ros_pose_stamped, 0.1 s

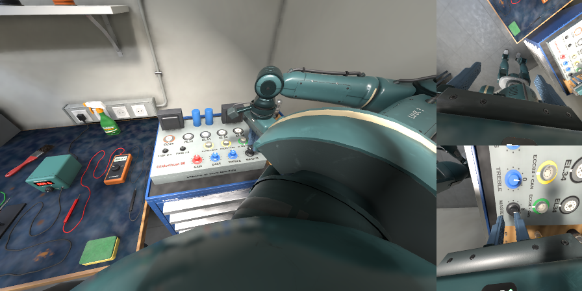R 223 -413 112, 0 0 -100, 89 -46 0, 21. L 360 143 490, 0 0 -100, 0 -100 0, 110. Base. Head -49 44. Camera 82 -62 458, 46 -54 -70, -76 -65 0
right_pose: {position: {x: 0.2233, y: -0.4131, z: 0.1122}, orientation: {x: 0.855, y: 0.518, z: 0.002, w: 0.000}}
right_gripper: {position: 0.0209}
left_pose: {position: {x: 0.3596, y: 0.1425, z: 0.4905}, orientation: {x: 1.000, y: 0.001, z: 0.000, w: 0.000}}
left_gripper: {position: 0.1100}
base: {forward: 0.0000, left: 0.0000, turn_left: 0.000}
head: {pan: -0.863, tilt: 0.775}

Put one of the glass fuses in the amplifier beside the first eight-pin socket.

right_pose: {position: {x: 0.2080, y: -0.4275, z: 0.1112}, orientation: {x: 0.938, y: 0.346, z: 0.002, w: 0.001}}
left_pose: {position: {x: 0.3597, y: 0.1423, z: 0.4903}, orientation: {x: 1.000, y: 0.001, z: 0.000, w: 0.000}}
base: {forward: -0.0002, left: 0.0000, turn_left: 0.000}
head: {pan: -0.860, tilt: 0.774}
